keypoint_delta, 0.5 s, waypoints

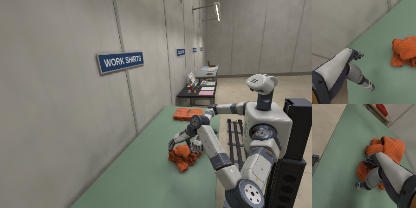R 264 774 938, 0 100 0, -70 0 -72, 70, tips 15 4 124, 21 90 126, 4 90 125, -12 90 121, -27 89 109. L 89 532 681, 0 100 0, 91 0 -40, 96, tips 15 12 123, 21 -106 124, 4 -106 125, -13 -107 122, -28 -104 102. Base. Camera 795, -4 33 94, 99 11 0

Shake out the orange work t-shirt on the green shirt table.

R502505503492503490499498498t500505500i500497500m500495500r500494500l499497500 L500500500
